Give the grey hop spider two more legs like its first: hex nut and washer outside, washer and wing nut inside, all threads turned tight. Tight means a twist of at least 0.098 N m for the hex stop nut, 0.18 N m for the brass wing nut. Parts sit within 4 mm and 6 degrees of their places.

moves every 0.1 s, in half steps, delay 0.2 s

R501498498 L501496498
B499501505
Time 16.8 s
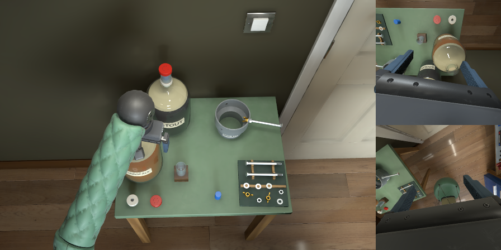C563 R653730393500600500598500481110e757694322 L471744357500600500402500519110e428744251

B495503517
B491506533
B487509548
B483511561
B481512568
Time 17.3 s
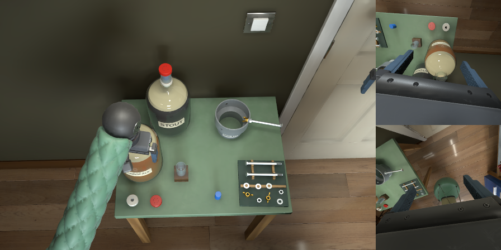C563 R639731393500600500599500488110e749694327 L460744345500600500401500512110e425744240

B480513571
B481512567
B483511560
B487509550
B491506534
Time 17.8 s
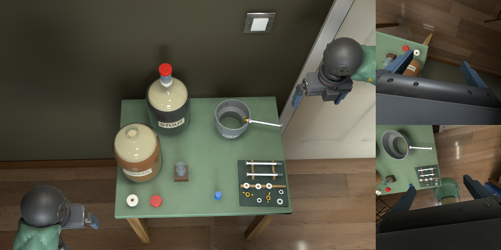C563 R588730383500600500599500512110e712694345 L425745294500600500401500488110e416744186

R504498501 B495503517
hold
hold
hold
hold
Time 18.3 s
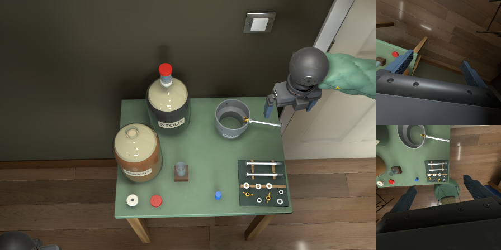C563 R572731378500600500598500520110e694695351 L417744275500600500402500480110e416743162

hold
hold
hold
hold
hold
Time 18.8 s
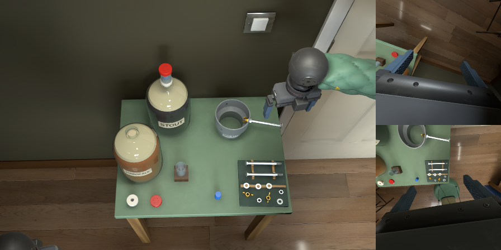C563 R571730377500600500598500520110e694694351 L416745275500600500402500480110e417744161

hold
L500498500
L499498502502500501500
L500498506504500501500
L498498509505500503500
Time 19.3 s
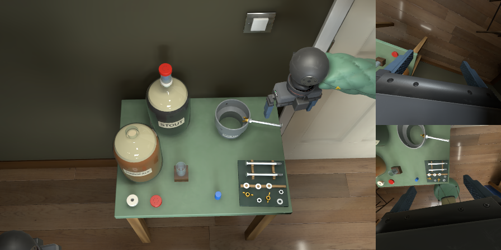C563 R571730377500600500598500520110e694694351 L416745276500600500402500480110e417744161

L497498511505500503500
L496498514505500503500
L496500516507500502500
L494500516509500504500
L493500519510502505500e497504511
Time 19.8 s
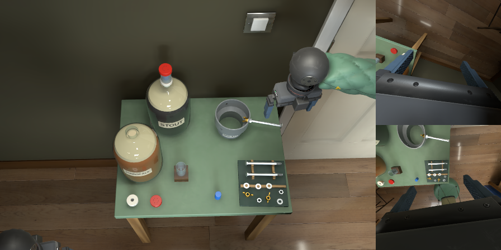C563 R571730377500600500598500520110e694694351 L415745279498600504402499480110e416743162

L490500522510502505500e496504516
L491498526510502505500e496502514
L489498528512500505500e496498514
R503498497 L489500528512500507500e496500516
L486498531513502509500e496502514
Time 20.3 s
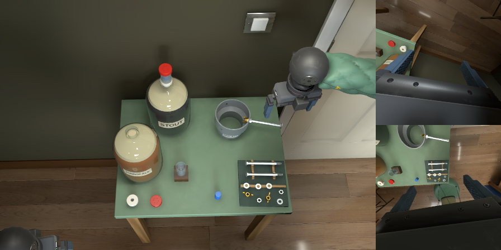C563 R571730377500600500598500520110e694694351 L412746285494599513402497481110e416745163

L485494534515502508500e496498516
L485498534515502508500e496500516
L484494536515504510500e496498516
L482494539515504510500e496500514
L482490539516504512500e496498514
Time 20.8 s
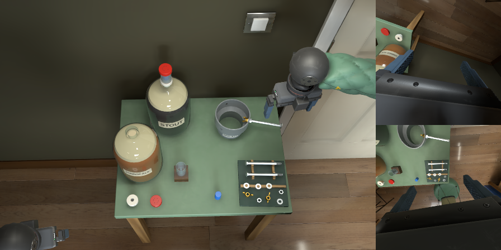C563 R571730377500600500598500520110e694694351 L408747294488596525402492482110e416746165

L481492541516504512500e496500514
L479490544519504513500e496500516
L478486544519504513500e496498514
L479484544519504515500e496500514
L479482544520506517500e496500516
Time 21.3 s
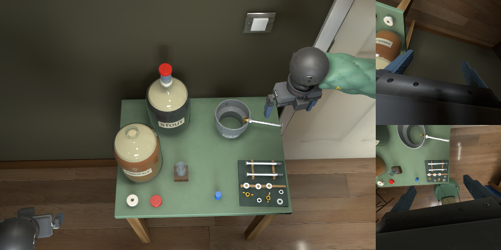C563 R571730377500600500598500520110e694694351 L402745305480590539402485484110e415747168

L478478546520508517500e496498516
L476476547520508517500e495496520
L478474546520508519500e495498520
L479474544521508521500e496498516
L479468544521508523500e496494516
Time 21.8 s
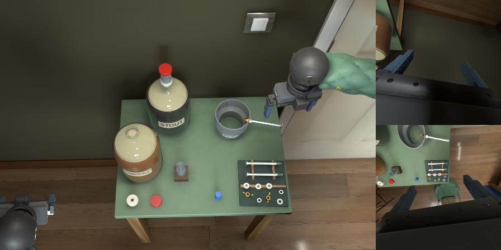C563 R571730377500600500598500520110e694694351 L395741318470578555405473486110e414748171

L481466543519508523500e496498516
L483462542519510523500
L483460542522512525500
L487462539520512525500e496496516
L488458539521512527500e496500516
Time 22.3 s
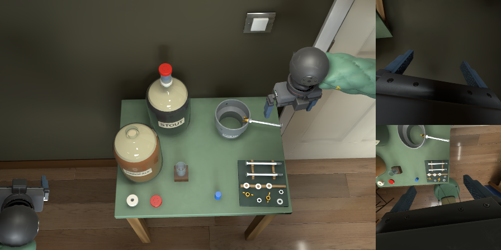C563 R571730377500600500598500520110e694694351 L390733330461560570411456488110e414749174

L490454538521512527500e496496516
L494454537519512530500e497496518
L498452536520512532500e497496518
L501450533520514532500e497494518
L505450532518516532500e496488516
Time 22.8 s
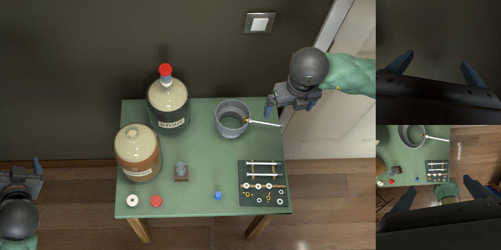C563 R571730377500600500598500520110e694694351 L386723340458536583423438488110e413750177

L508450529518514532500e496490516
L513446530519514536500e496488516
L516448527519516536500e496484516
L522450525517516537500e496486516
L525452520517516537500e496484516
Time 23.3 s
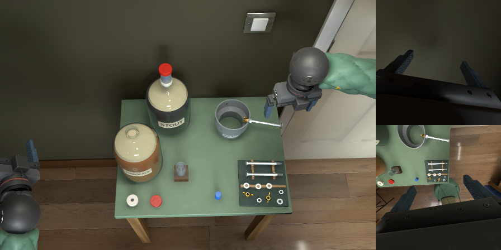C563 R571730377500600500598500520110e694694351 L388711349462510592443419485110e413751180

L530450518518516539500e496484516
L534456515516516539500e496484516
L534458511514516540500e497488518
L536462508514514540500
L539464505514514540500
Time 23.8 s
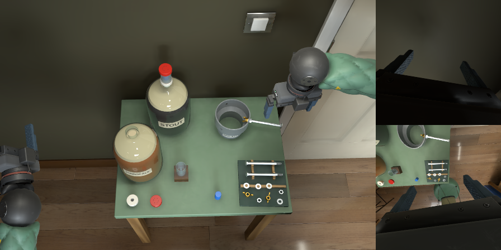C563 R571730377500600500598500520110e694694351 L394700355476486596470407479110e412750183

L540468503514514540500
L540470501514516540500
L542474500514514540500
L541476498512514540500
L543480498512514540500
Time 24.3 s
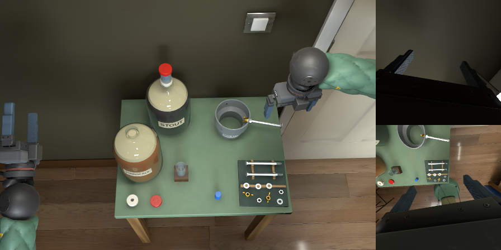C563 R571730377500600500598500520110e694694351 L404692359497470595501405470110e412749186

L544484495511514538500
L544488495511512538500
L542492494509512539500
L542496494509512539500
L544498493509512539500
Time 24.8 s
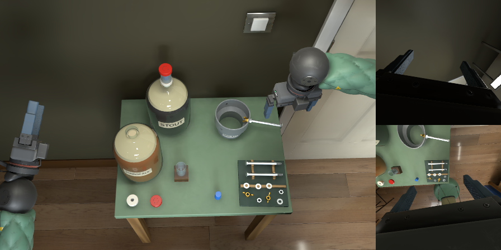C563 R571730377500600500598500520110e694694351 L414688360520463591530414458110e411748189

L543502496509512539500
L540504494509512537500e499510532
L540508494509514537500e499508532
L540510494509514537500e499506532
L538514495507512538500e499512534
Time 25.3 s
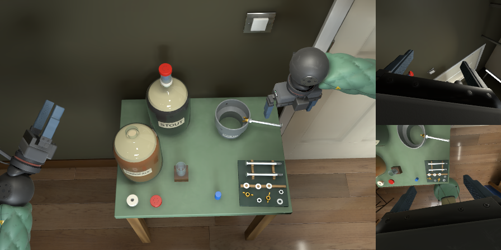C563 R571730377500600500598500520110e694694351 L424689360542467584552433448110e411747193

L534516496507512538500e499510534
L534518496506512536500e499508534
L532518495506512536500e499504534
L530520495504512536500e500508535
L526520495504514534500e500504535
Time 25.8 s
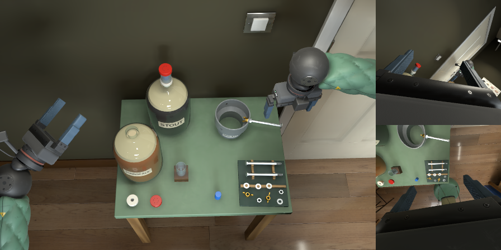C563 R571730377500600500598500520110e694694351 L433694359561479577564456437110e411746197

L524524495504514534500e500504535
L524524495504514534500e500500535
L519524494501512533500e500500529
L517524493501512533500e500496529
L514526492501512533500e500496529
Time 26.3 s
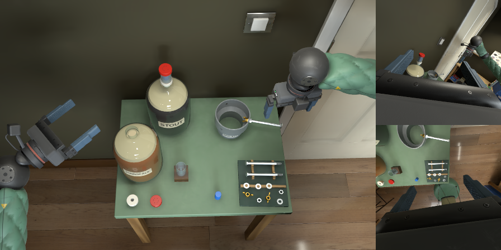C563 R571730377500600500598500520110e694694351 L439701359573497568566479428110e411745202

L510526493501512533500e501500531
L506524492501512531500e500494529
L504524493498512530500e501494531
L504522491498512530500e501494531
L503524489498512530500e501496531
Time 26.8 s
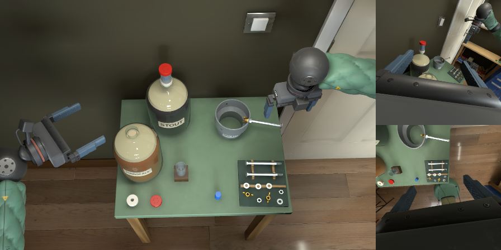C563 R571730377500600500598500520110e694694351 L441709357578518560561498421110e411742205

L499522488498512528500e500490529
L495520489497512526500e501490531
L493518490497512526500e500488529
L492518488497510526500e501492525
L490516486495510524500e499490525
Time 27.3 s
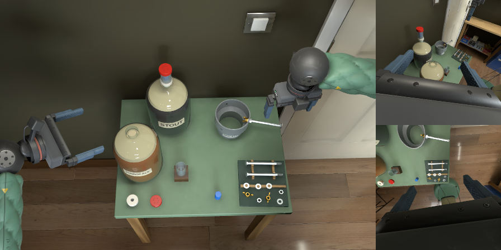C563 R571730377500600500598500520110e694694351 L440716355577539551551511415110e411739209

L490514486494510523500e499492525
L488512487496510522500e503490524
Re487504504 L486512487496508522500e502490522
L485510486494508521500e502490522
L487508485494508521500e503488524
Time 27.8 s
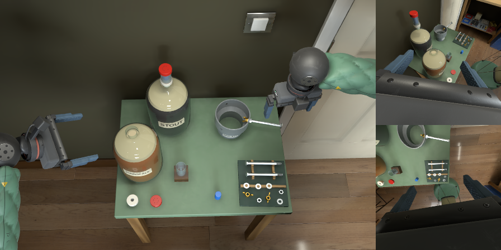C563 R571730377500600500598500520110e694694351 L436720352571556542540517410110e411735211

L486506487495508518500e502486522
L485506486494508516500e502488522
L485504486494506516500e502492520
L485502486494506516500e503492516
L485502486496506516500e502490520
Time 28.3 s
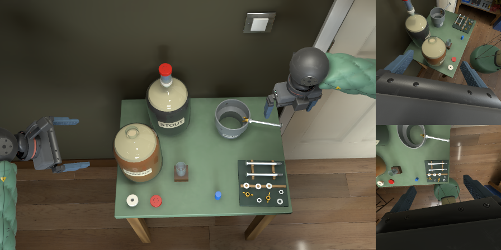C563 R571730377500600500598500520110e694694350 L432724349563569534530518406110e411732213

L485500486496506514500e502492520
L488500487495506512500e503492516
L488500487495504512500e502490520
L488498487495504512500e503490516
L488496489495504510500
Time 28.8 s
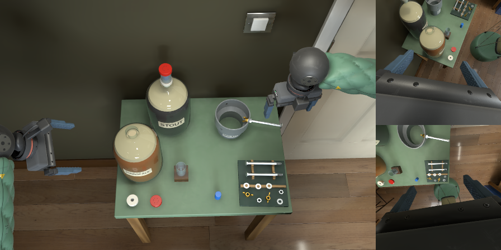C563 R571730377500600500598500520110e694693350 L428725346556578528523517404110e411729214

L489496491496502509500
L491498490496502507500
L493496490496502507500
L493496492496502507500
L496496493497502505500
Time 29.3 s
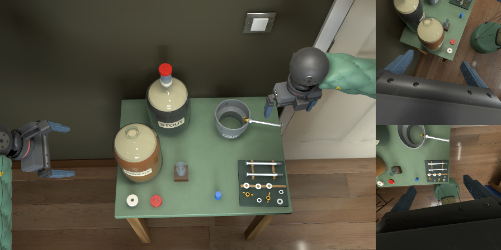C563 R571730377500600500598500520110e694694350 L424725344550583523519515403110e411727214

L496496493499502504500
L498496494499502504500e501494512
L500496494e501492512
L501496496
hold
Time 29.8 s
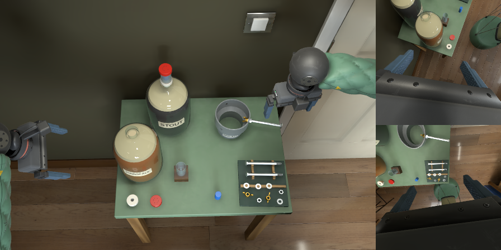C563 R571730377500600500598500520110e694693350 L422725342547586521517514402110e411726215

hold
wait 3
L503494497
L505492494
L505492494
hold
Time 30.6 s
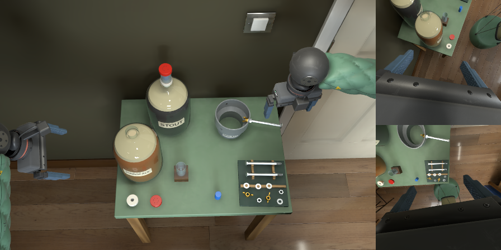C563 R571730377500600500598500520110e694694350 L422725342547586521517514402110e411726214

hold
R495508506500504500460 L517502501498500501460
R484520517500512500460 L535512504498502501460
R470540532500522500460 L559526510499502502460
R459556545500530500460 L581540514499502502460
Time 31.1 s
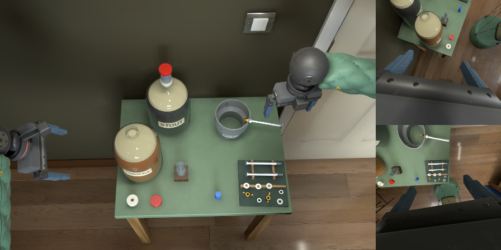C563 R571731378500600500598500519104e694694351 L423725342547586520517514402110e411726214

R449570555500534500460 L599548519498504501460
R443576561502538501473 L610554520496504501462e503508530
R443576561502540501500 L612554519496504501500e504506534
R443578561502540501500 L611552517498504501500e505502538
R443578561502540501500 L611552517498504501500
